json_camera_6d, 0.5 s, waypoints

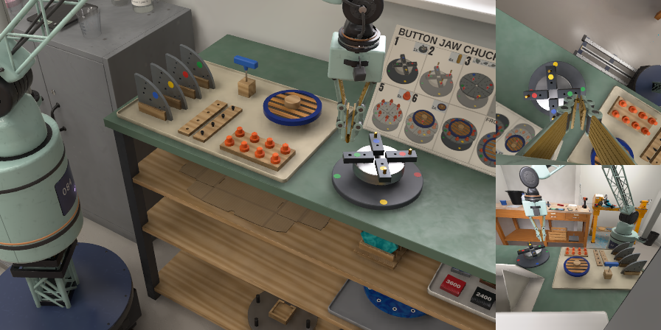R 245 -84 1497, 2 78 63, -98 -11 16, 6. Base. Camera 1025, -4 -78 -62
{"arm": {"position": [0.245, -0.084, 1.497], "rotation": [-0.196, 0.621, -0.759, -0.980, -0.112, 0.161], "gripper": 0.006}, "base": [0.000, 0.000, 0.000]}

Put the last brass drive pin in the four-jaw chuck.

{"arm": {"position": [0.253, -0.060, 1.507], "rotation": [-0.196, 0.613, -0.766, -0.980, -0.099, 0.172], "gripper": 0.000}, "base": [0.000, 0.000, 0.000]}
